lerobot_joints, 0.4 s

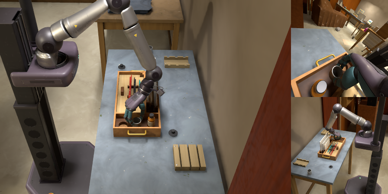R joints -7 61 -21 93 -13 56 156, 441 -169 60, 5 -16 -99, -87 -49 3, 35, tips 14 21 124, 24 71 126, 7 69 125, -10 43 56, -22 42 51. Torso joints 820. Base. Camera 446 -1165 1108, 3 74 -67, 100 -2 2
{"j1.pos": -7.1, "j2.pos": 61.3, "j3.pos": -20.9, "j4.pos": 92.9, "j5.pos": -12.8, "j6.pos": 55.8, "j7.pos": 155.7, "grip.pos": 36, "thumb_x.pos": 14.2, "thumb_y.pos": 20.6, "thumb_z.pos": 124.4, "index_x.pos": 23.9, "index_y.pos": 71.3, "index_z.pos": 125.9, "middle_x.pos": 6.6, "middle_y.pos": 69.4, "middle_z.pos": 125.4, "ring_x.pos": -10.3, "ring_y.pos": 43.0, "ring_z.pos": 56.1, "little_x.pos": -21.9, "little_y.pos": 41.9, "little_z.pos": 51.2, "t1.pos": 820.2, "forward.pos": 0.0, "left.pos": 0.0, "turn_left.pos": 0.0}

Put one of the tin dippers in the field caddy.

{"j1.pos": -6.4, "j2.pos": 62.2, "j3.pos": -20.5, "j4.pos": 91.7, "j5.pos": -12.5, "j6.pos": 56.8, "j7.pos": 154.8, "grip.pos": 20, "thumb_x.pos": 15.6, "thumb_y.pos": 31.2, "thumb_z.pos": 122.5, "index_x.pos": 22.7, "index_y.pos": 63.0, "index_z.pos": 124.4, "middle_x.pos": 6.7, "middle_y.pos": 67.8, "middle_z.pos": 124.9, "ring_x.pos": -10.6, "ring_y.pos": 42.5, "ring_z.pos": 55.7, "little_x.pos": -21.6, "little_y.pos": 41.8, "little_z.pos": 51.1, "t1.pos": 820.3, "forward.pos": 0.0, "left.pos": 0.1, "turn_left.pos": 0.0}
